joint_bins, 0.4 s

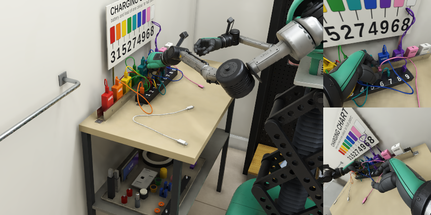R joints 9 13 14 83 90 -68 -2, 504 -192 100, 0 98 -21, 100 -1 -1, 14, tips 15 26 124, 16 67 126, 6 44 74, -10 40 66, -21 39 60. L joints 48 27 -60 78 34 -32 63, 620 16 75, 14 -57 -81, -99 -4 -14, 4, tips 14 -34 124, 16 -60 125, 6 -46 62, -10 -43 56, -22 -42 51. Torso joints 309. Base. Camera 28 1398 744, 33 -80 -50, -92 -40 4

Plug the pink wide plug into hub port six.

128 128 128 128 128 128 128 36 128 128 128 128 128 128 128 128 128 128 128 128 128 128 128 125 130 129 132 124 127 130 0 129 124 127 128 132 126 128 128 128 128 128 128 128 128 128 128 128 128 128
